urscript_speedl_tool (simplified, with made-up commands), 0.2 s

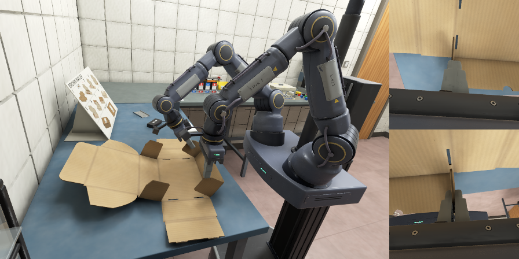R 34 447 798, 57 81 12, -21 0 98, 2. L 82 410 556, 0 100 0, -21 0 98, 0. Base. Camera 516, 4 42 91, 99 -10 0

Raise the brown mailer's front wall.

right: speedl(in_tool([0.000, 0.000, 0.000, 0.00, 0.00, 0.00]), a=5)
right: rq_move(211)
left: speedl(in_tool([0.000, 0.000, 0.000, 0.00, 0.00, 0.00]), a=5)
left: rq_move(255)
set_base([0.000, 0.000, 0.00])
